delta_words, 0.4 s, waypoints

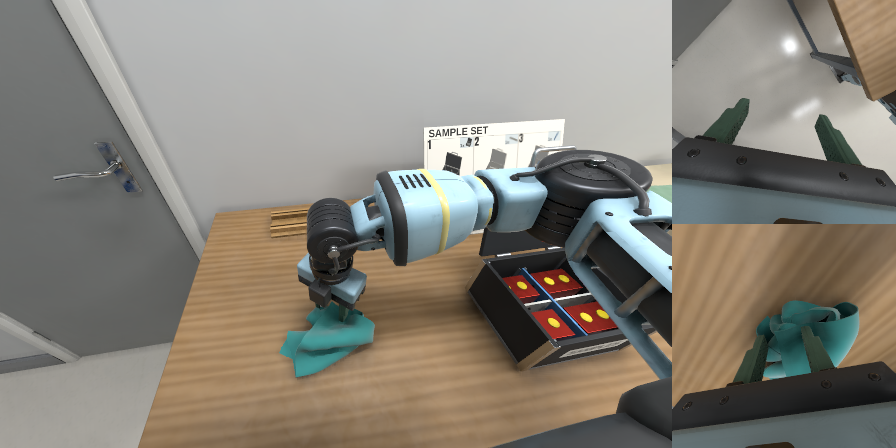R -9 436 250, -1 100 0, 85 1 -52, 44. L -469 304 115, 0 100 0, 78 0 -62, 85. Base. Head -11 41. Camera 482, 0 66 76, 100 0 0

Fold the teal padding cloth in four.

R right 0 tipaway 0 close 10 L right 0 tipaway 0 B500500500 E501500
